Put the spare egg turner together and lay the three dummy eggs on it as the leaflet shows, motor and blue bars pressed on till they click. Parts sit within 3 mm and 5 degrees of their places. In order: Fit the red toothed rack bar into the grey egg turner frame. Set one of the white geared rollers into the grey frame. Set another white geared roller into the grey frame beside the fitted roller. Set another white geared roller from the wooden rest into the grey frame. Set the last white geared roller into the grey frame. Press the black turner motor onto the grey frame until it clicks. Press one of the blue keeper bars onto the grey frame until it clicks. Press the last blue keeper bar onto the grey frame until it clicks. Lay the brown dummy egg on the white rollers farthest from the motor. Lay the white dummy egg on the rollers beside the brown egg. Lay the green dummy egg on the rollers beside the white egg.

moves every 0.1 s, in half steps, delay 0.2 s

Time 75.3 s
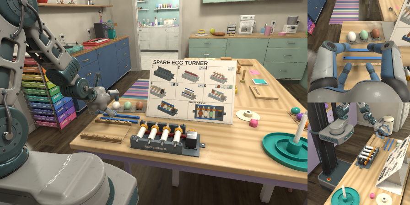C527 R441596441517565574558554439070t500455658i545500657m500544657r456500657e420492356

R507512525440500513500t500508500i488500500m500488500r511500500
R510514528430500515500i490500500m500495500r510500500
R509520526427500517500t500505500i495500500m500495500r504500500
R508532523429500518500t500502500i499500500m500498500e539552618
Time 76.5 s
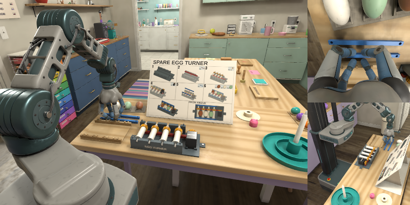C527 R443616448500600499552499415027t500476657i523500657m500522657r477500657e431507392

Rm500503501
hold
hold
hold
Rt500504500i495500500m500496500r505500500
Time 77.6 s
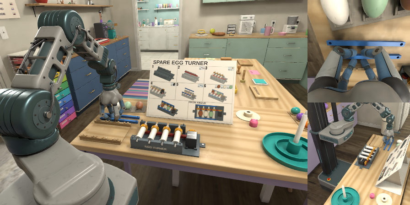C527 R443617448500600500552500415022t500480658i520500658m500521658r480500658e431507393

Rt500514492i477500487m500477487r524500487
R500496500i478500488
R500492500i479500488r522500488
R500482500
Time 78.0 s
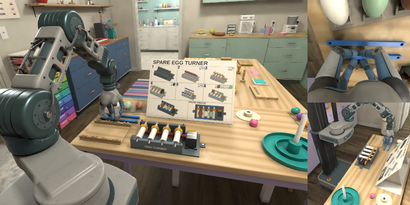C527 R443617448500600500552500415017t500482656i518500656m500518656r482500657e431507393

R500468500t500512494
R505448498504500498500
R514428492512500497500
R529424483525500493500
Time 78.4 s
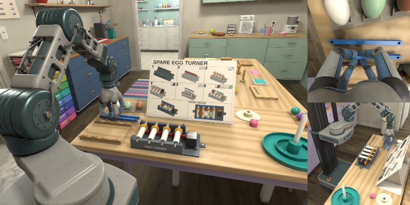C527 R443613448500600500552500415017t500482656i518500656m500518656r482500657e431505391

R550436469542500486500
R572454460550500480500
R590470451548502475500
R602482448527502477500
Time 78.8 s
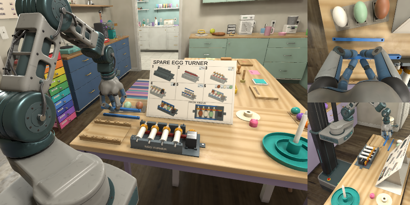C527 R451598444508597524553516417017t500482656i518500656m500518656r482500657e428492370

R608488448500502485500e521492473
R608492452478502499500e540502506
R603494457462502513500e558512538
R595500462453502523500
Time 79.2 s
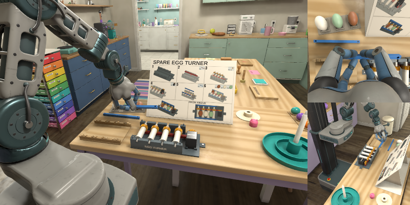C527 R470594435520590538555522419017t500482656i518500656m500518656r482500657e430489362

R586510466453500527500
R569520474463500525500
R548532479480500515500
R527534486492500506500
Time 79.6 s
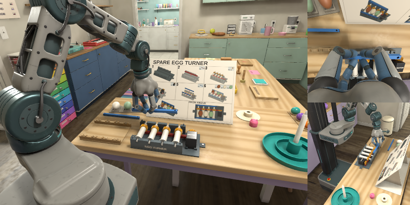C527 R490594426507599509553504415017t500482656i518500656m500518656r482500657e445492372

R510524493
R503514501
hold
hold
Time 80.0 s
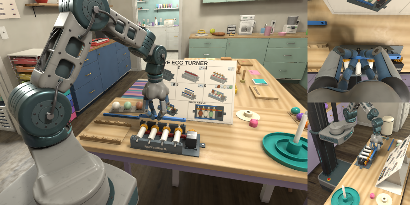C527 R497600422500600500552500415017t500482656i518500656m500518656r482500657e455497378

hold
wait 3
R500508500
R500514500
R500514500
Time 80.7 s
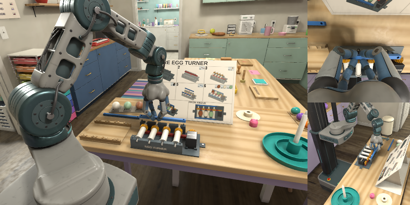C527 R497601422500600500552500415017t500482656i518500656m500518656r482500657e455497378

R500510500
R500508500
R500508500
R500508500
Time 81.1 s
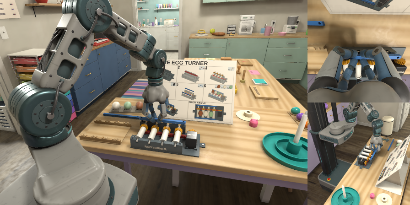C527 R497604422500600500552500415017t500482656i518500656m500518656r482500657e456498379

R500506500
hold
hold
hold
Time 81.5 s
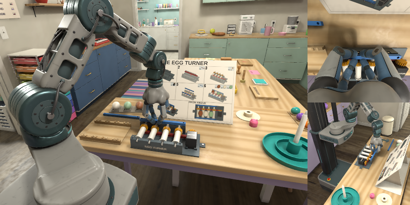C527 R497605422500600500552500415017t500482656i518500656m500518656r482500657e456498380

R500508500t500518490i470500480m499469480r531500479
R500516500t500520489i467500477m499467477r534500476
R500520500m499467477
R500526500500502500500t500520489m499467477
Rt500521487i467500477
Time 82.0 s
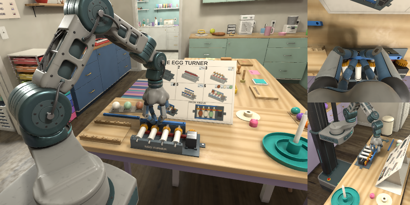C527 R497606422501600500552500415016t500483656i517500656m500517656r483500656e456499380

hold
R500512500
R500502500
R500496500
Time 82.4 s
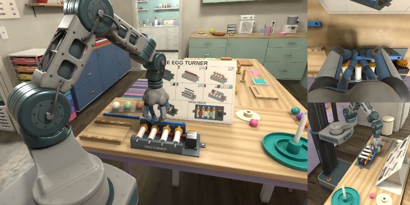C527 R497606422501600500552500415015t500483655i517500656m500517656r483500656e456499380

R500492500
R500490500
hold
hold
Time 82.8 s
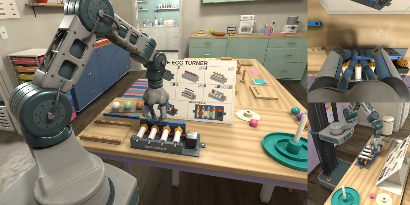C527 R497606422500600499552499415015t500483655i517500656m500517656r483500656e456499380

Rt500511494i482500490m500482490r518500490
Rt500500499i500500499m500500499r501500500
Rt500498500i502500500m500502500r498500500
Rt500497500i504500500m500504500r496500500
Rt500494500i506500500m500506500r494500499
Rt500493501i507500500m500507500r493500499
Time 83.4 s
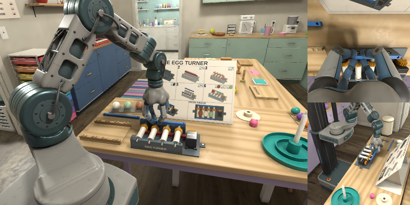C527 R497605422501600500552499414020t500481656i520500657m500520657r481500657e456498380

Ri505500501m500505501r495500501
R499502498t500498502r497500501
R499498498t500499501
R500492500
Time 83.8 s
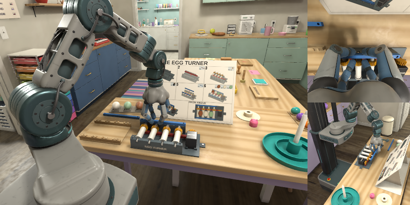C527 R497605423501600500552500414034t500474656i526500657m500526657r474500656e456498379

R500480500
R500462500
R486452508507500495500
R465454524519500487500
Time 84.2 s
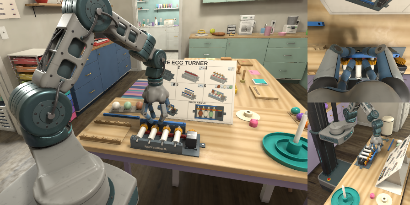C527 R497603422501600500552500414036t500473657i527500657m500527657r473500657e455497379

R448468536532500479500
R443486538546500471500
R441502539556500469500
R436508544561500471500e441500445
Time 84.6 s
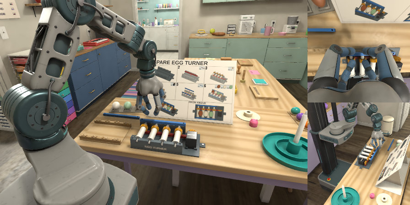C527 R491594427509599513552506415036t500473657i527500657m500527657r473500657e445492372

R433512547559498476500e457510467
R432516545556498479500
R443516540546498484500
R456514530529496492500
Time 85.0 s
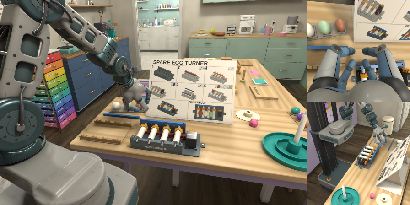C527 R478595438528581551556530422036t500473657i527500657m500527657r473500657e433491361

R473508518514498498500
hold
R498502501502500499500
hold
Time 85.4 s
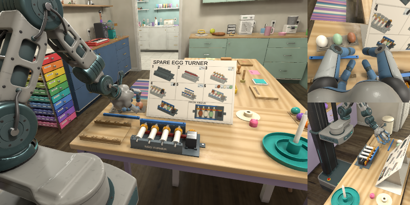C527 R469597445532565569559543432036t500473657i527500657m500527657r473500657e430494364

hold
hold
R500500500
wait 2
R494500507491500504500
R487502515479500512500
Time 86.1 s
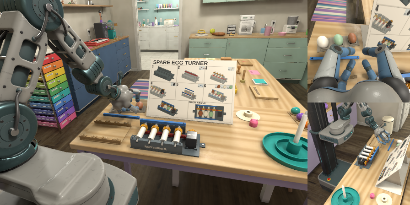C527 R469597445533564569559543432036t500473657i527500657m500527657r473500657e430495364

R476504526461500520500
R467504534446500526500
R462508539436500528500
R464516538430500531500
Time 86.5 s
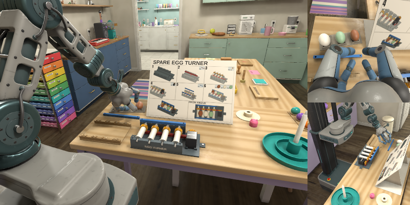C527 R466598448527577558556537426036t500473657i527500657m500527657r473500657e429493366

R469528533433498532500
R479542527442498528500
R489556514464500518500
R495562504
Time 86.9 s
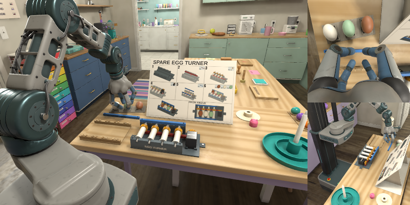C527 R457602454508598516551509415036t500473657i527500657m500527657r473500657e434499385

R497552499
R500538500
R502524499e499516503
R502514499
